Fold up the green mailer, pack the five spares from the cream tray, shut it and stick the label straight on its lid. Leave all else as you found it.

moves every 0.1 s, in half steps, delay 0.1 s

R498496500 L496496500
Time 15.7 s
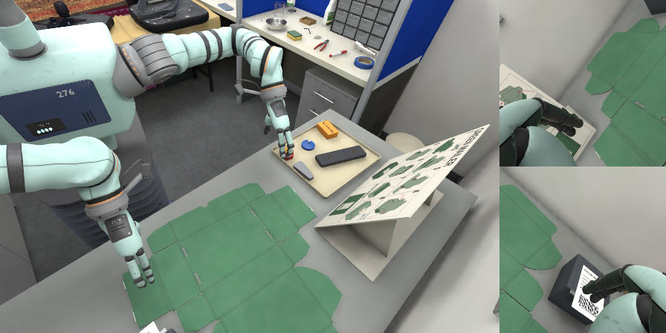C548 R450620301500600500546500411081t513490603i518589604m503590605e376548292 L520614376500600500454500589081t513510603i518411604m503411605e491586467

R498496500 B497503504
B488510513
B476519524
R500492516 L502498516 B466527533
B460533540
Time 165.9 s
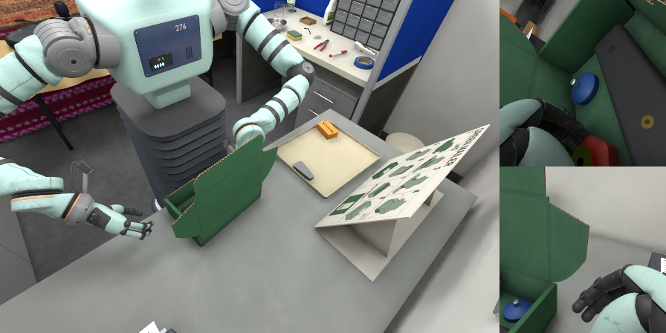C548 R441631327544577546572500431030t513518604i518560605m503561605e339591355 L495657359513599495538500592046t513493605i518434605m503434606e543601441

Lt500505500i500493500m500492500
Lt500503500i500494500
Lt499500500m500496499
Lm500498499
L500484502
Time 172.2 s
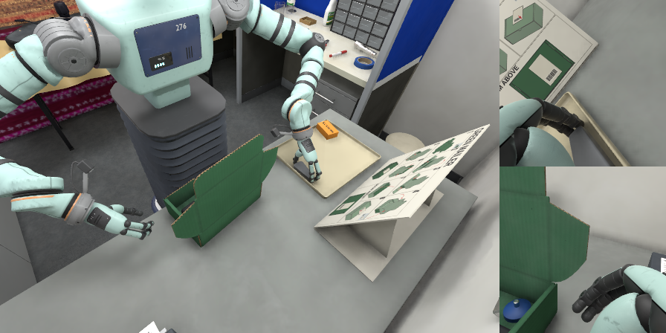C548 R441631327544577546572500430030t513518604i518560605m503561605e339591355 L549658390500600500445500583075t513503604i518415605m503415605e557595479

hold
L500488502
L500472502m501509501
L500454502
L500440500
L498424500
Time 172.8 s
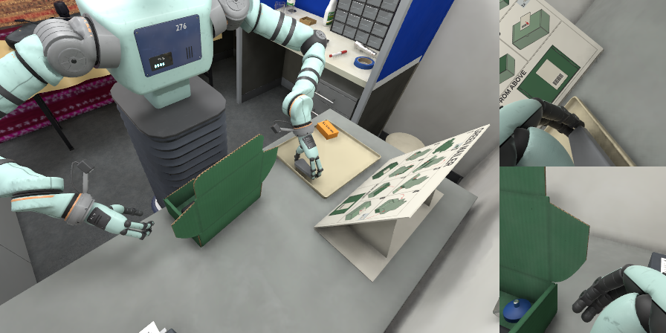C548 R441631327544577546572500431030t513518604i518560605m503561605e339591355 L549651390500600500445500583075t513502604i518415605m503414605e558590479

L496408504500502500500e516442502
L483414510500510500500
L462438518500522500500
L446464526500532502500
L441484528502536502500
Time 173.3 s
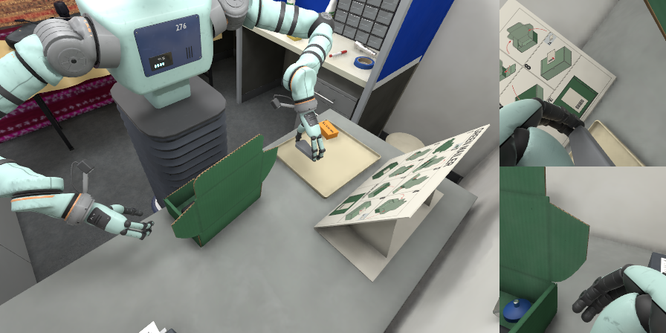C548 R441631327544577546572500431030t513518604i518560605m503561605e339591355 L543631392501600499455501589075t513502604i518415605m504414605e561578483

L439496528502536502500
L439498528500536502500
L438498526500536500500
L436500523500536500500
L431500509500536502500
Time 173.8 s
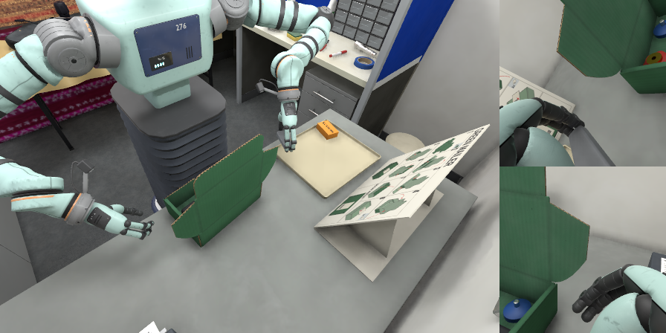C548 R441631327544577546572500431030t513518604i518560605m503561605e339591355 L526630399501600500488500599075t513502604i518415605m504414605e561578486

L425500491500536502500
L423500472500534502500
L421500450500530502500
L421500436500526500500
L425500431500524500500
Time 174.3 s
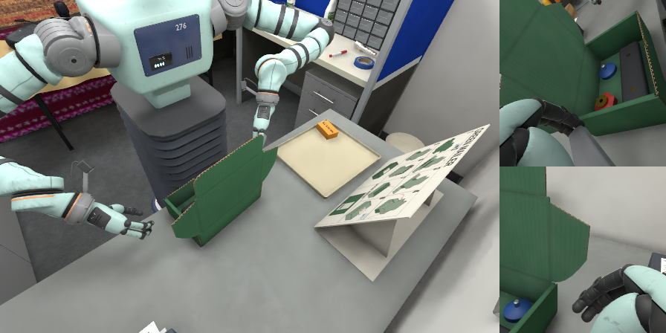C548 R441631327544577546572500430030t513518604i518560605m503561605e339591355 L505631391500600500519500598075t513502604i518415605m504414605e559585466

L429500429500524500500
L429500429498524500500
L429500429498522502500
L429498429498522502500
L429500429498522500500
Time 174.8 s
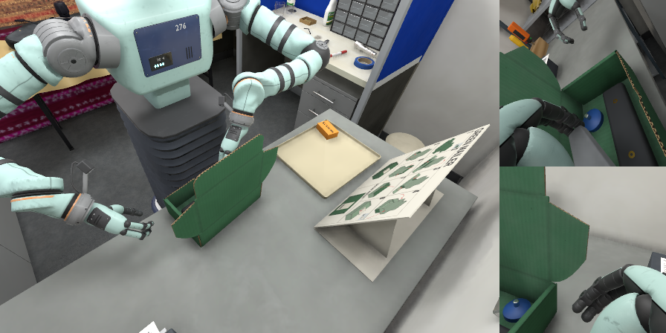C548 R441631327544577546572500430030t513518604i518560605m503561605e339590355 L485632371500600501541499591075t513502604i518415605m504414605e548588439

L430502429498522500500
L442516440496520500500
L460538460496512500500
L478554480498506502500
L493560495498502502500
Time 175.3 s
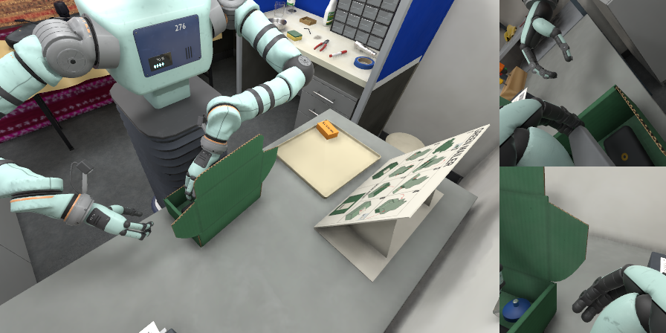C548 R441631327544577546572500430030t513518604i518560605m503561605e339590355 L469639355501600501556499583075t513502604i518415605m504414605e534593425

L502554500
L502540504
L500528504
L500522502
L500514502
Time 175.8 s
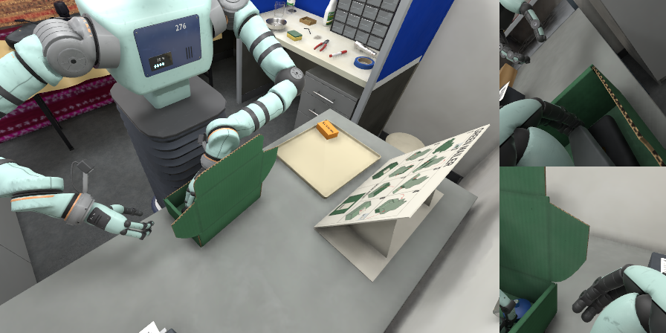C548 R441631327544577546572500431030t513518604i518560605m503561605e339590355 L469652354500600500557500582075t513502604i518415605m504414605e532600427

hold
hold
hold
Lt500486501i500510502m500505501
Lt501500500i500501500m500501500
Lt500501500i500499500m500499500
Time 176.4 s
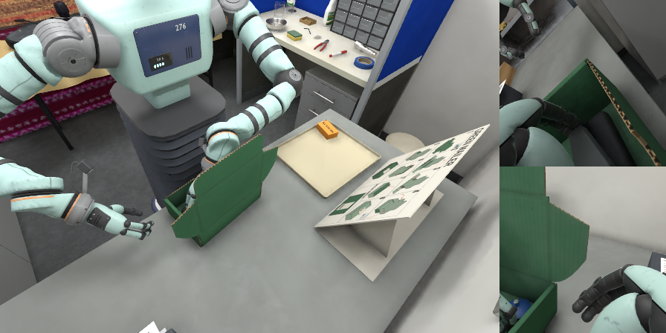C548 R441631327544577546572500430030t513518604i518560605m503561605e339591355 L469653354500600500557500582076t513503604i518414605m503414605e531600427

Lt500501500i500499500m500498500
Lt500501500i500498500m500498500
Lt500501500i500498500m500498500
Lt500506499i499498499
Li499500500
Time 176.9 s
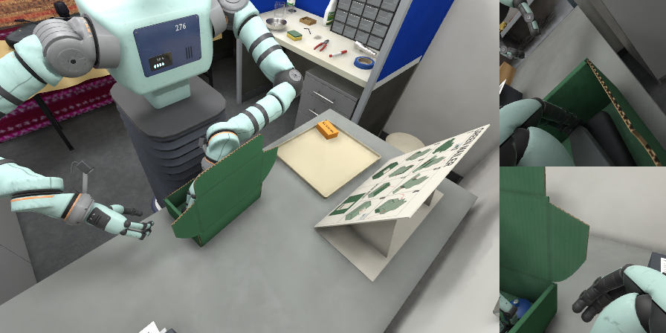C548 R441631327544577546572500431030t513518604i518560605m503561605e339590355 L469653354500600500557500582081t513506604i518411604m503411605e531601427

hold
hold
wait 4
L500484504
L500462504
L500442502
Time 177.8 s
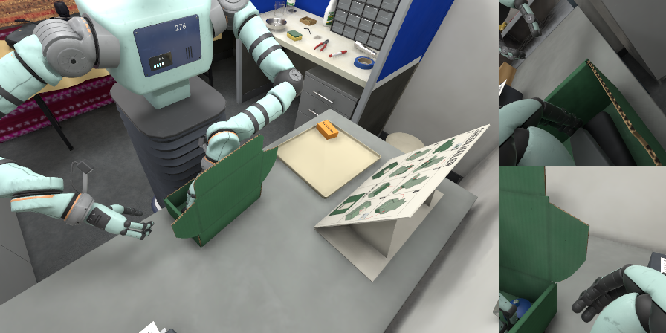C548 R441631327544577546572500430030t513518604i518560605m503561605e339590355 L469651354500600500557500582081t513511603i518411604m503411605e533599427

L500428502
L512430517500504500500
L534444539500508500500
L554462557500510500500
L566480572502514500500
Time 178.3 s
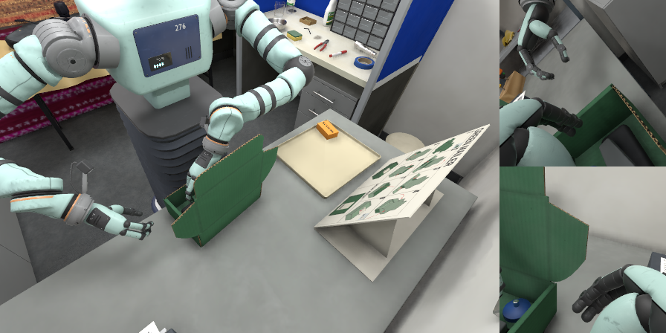C548 R441631327545577546572500431030t513518604i518560605m503561605e339591355 L474634359500600499560500580081t513511603i518411604m503411605e542589432

L572490575502516500500
L572494575502514500500
L572494575502514502500
L570494577502516502500
L570494575502516500500
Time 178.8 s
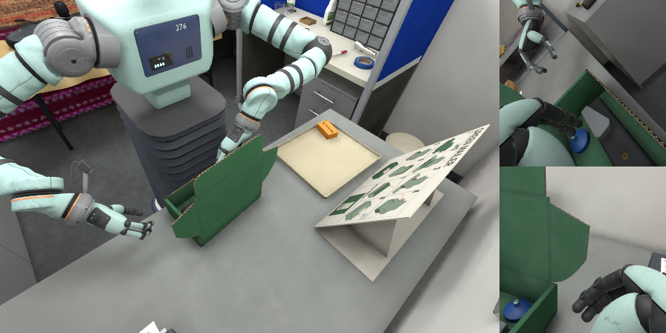C548 R441631327544577546572500431030t513518604i518560605m503561605e339591355 L493632379500600500570501571081t513511603i518411604m503411605e557584455

L572494575502514500500
L574494575502514500500
L576494575502514500500
L577494571500512500500
L579496566500512500500
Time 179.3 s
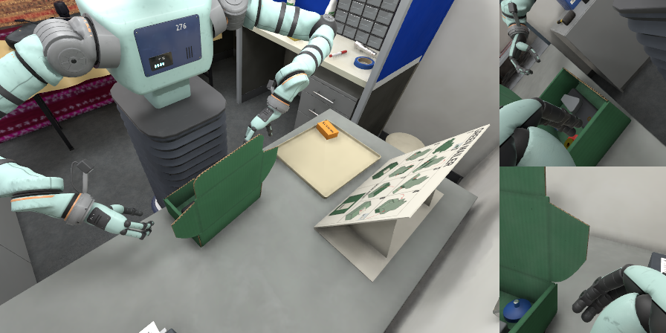C548 R441631327545577546572500430030t513518604i518560605m503561605e339591355 L514631400500600500579500561081t513511603i518411604m503411605e561577481

L581498564502512500500
L584498560502510500500
L586498558502508500500
L586500558502508500500
L586500556502508500500
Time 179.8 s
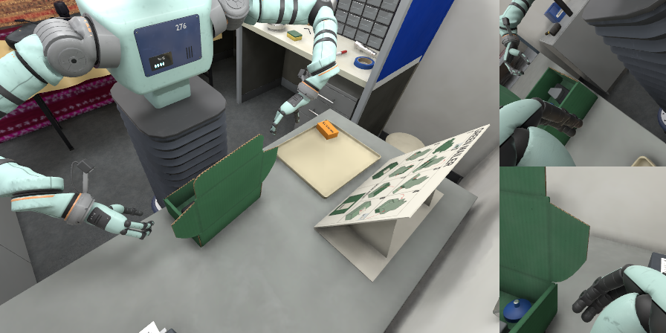C548 R441631327544577546572500430030t513518604i518560605m503561605e339591355 L537630416500600500584500554081t513511603i518411604m503411605e559570498

L588500555500508500500
L588500557500508500500
L588500557502508498500
L586500556502508498500
L586500556502508500500
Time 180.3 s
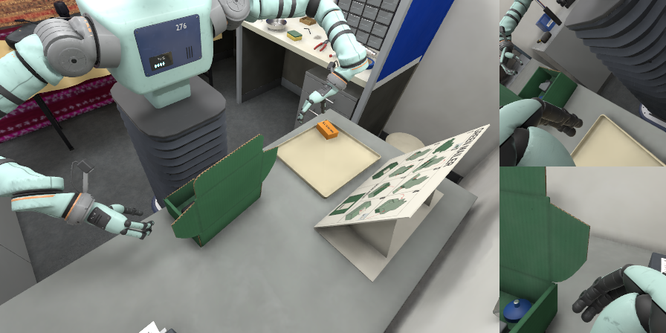C548 R441631327544577546572500430030t513518604i518560605m503561605e339591355 L561630431500600500588500547081t513511603i518411604m503411605e557567504

L580512552502508500500
L567536544500506498500
L547548531500504498500
L522548516
L505536506
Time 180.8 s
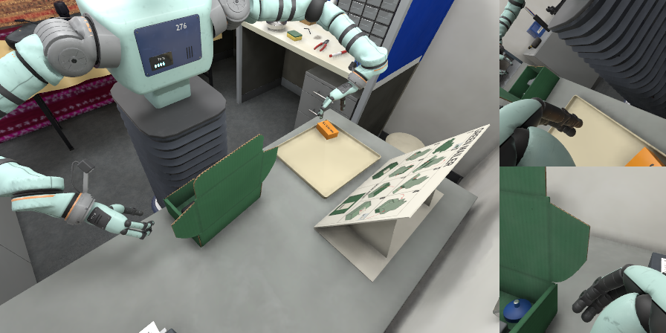C548 R441631327544577546572500430030t513518604i518560605m503561605e339591355 L579638442499600499591501542081t513511603i518411604m503411605e558573502

hold
L498500502502500498500
L498498502
hold
L498508500t500490501i500505501m500505500
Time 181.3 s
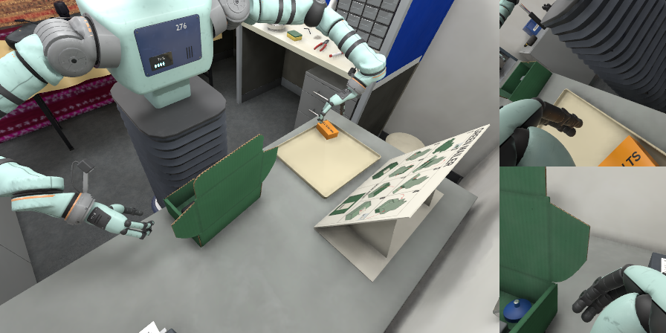C548 R441631327544577546572500431030t513518604i518560605m503561605e339591355 L579642442500600500591500542081t513511603i518411604m503411605e558575501

L498528500500502500500i500511501m500511500
L498540500500504498500t500492501i500507501m500505500e501520488
L498540500i500505500m500505500e501520488
L498536500t500495501i500501500m500501500e499522490
L498530502t500491501i500504501m500503500e499520490
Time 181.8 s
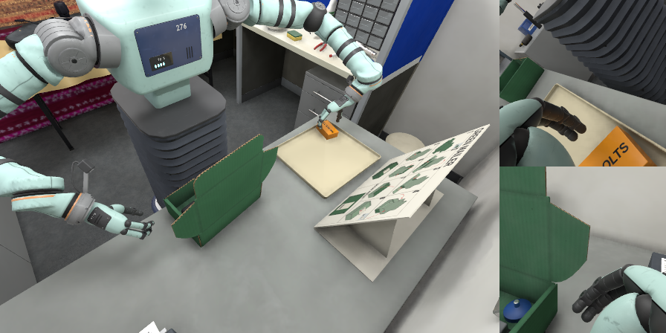C548 R441631327544577546572500430030t513518604i518560605m503561605e339591355 L579651442500600500592500540068t513501604i517421605m504419605e558580499

L498524502t500499500i501500500m500501500
L498522500t500503500m500501500
L498514500i500499499
L498504502
hold
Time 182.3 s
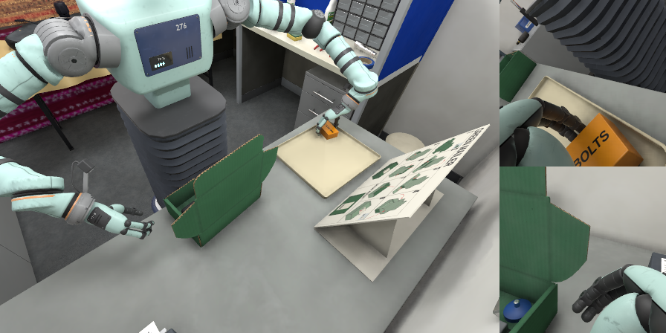C548 R441631327544577546572500430030t513518604i518560605m503561605e339591355 L579658442500600500592499540066t513500605i518422605m504421605e558583497

L498496502500502500500
hold
hold
L500498500t500497499i500506500m500505500
hold
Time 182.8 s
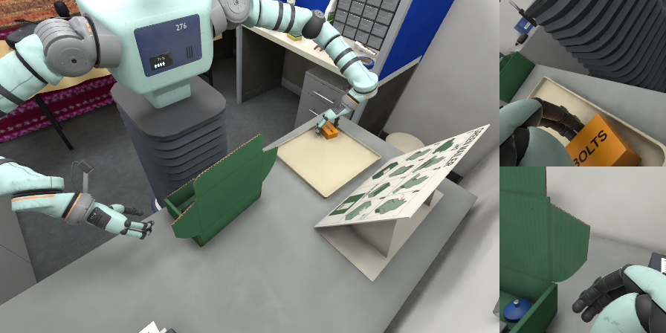C548 R441631327544577546572500430030t513518604i518560605m503561605e339591355 L579658442500600500592499539065t513499605i518423605m504422605e558583497

Lt500497500i500506500m500505500
Lt500495500i500506500m500505500
Lt500494500i500506500m500505500
Li500506500m500505500
Lt500495500i500505500m500505500
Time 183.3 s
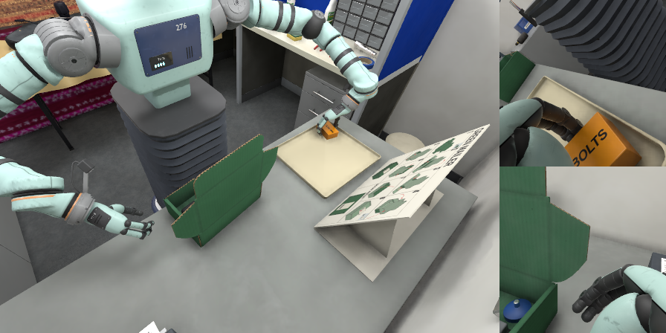C548 R441631327544577546572500430030t513518604i518560605m503561605e339591355 L579658442500600500592499539049t513492604i518433605m504430605e558583497

Lt500495500i500505500m500505500
Lt500500501i500499500m500505500
Lm500502500
Lt501490499i500506499m500502499
Lt501479497i500513499m500505499
Lt502473494i500516497m500508498
Li499516497
